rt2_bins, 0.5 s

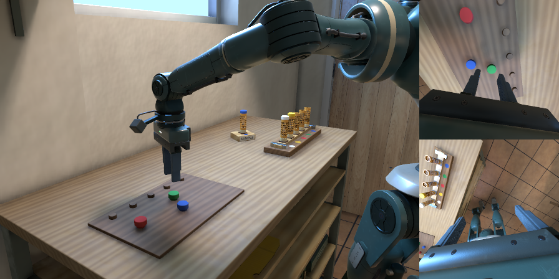R 399 -121 376, 0 0 -100, 0 -100 0, 110. L 46 668 84, 1 0 -100, 92 39 1, 38. Base. Camera -690 648 392, 95 -9 -29, -10 -100 0

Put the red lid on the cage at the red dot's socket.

0 128 128 128 128 128 128 0 56 173 111 126 127 148 165 128 128 128
